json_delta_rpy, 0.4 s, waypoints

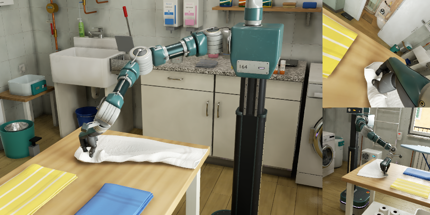R 559 -534 894, -1 -1 -100, -23 -97 1, 0, tips 15 38 123, 17 54 123, 7 45 63, -10 43 56, -22 42 51. Camera 1655 240 1566, -87 -36 -34, -38 92 -1

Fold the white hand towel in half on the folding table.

{"arm": {"position": {"x": -10.4, "y": 8.0, "z": 21.3}, "rotation": {"roll": 0.1, "pitch": 0.0, "yaw": -0.1}, "thumb": {"thumb_x": 5.0, "thumb_y": 34.0, "thumb_z": -17.8}, "index": {"index_x": 6.0, "index_y": -30.8, "index_z": -18.1}, "middle": {"middle_x": 0.0, "middle_y": 0.1, "middle_z": 0.1}, "ring": {"ring_x": -0.4, "ring_y": -0.6, "ring_z": -0.4}, "little": {"little_x": 0.5, "little_y": -0.3, "little_z": 0.3}}}
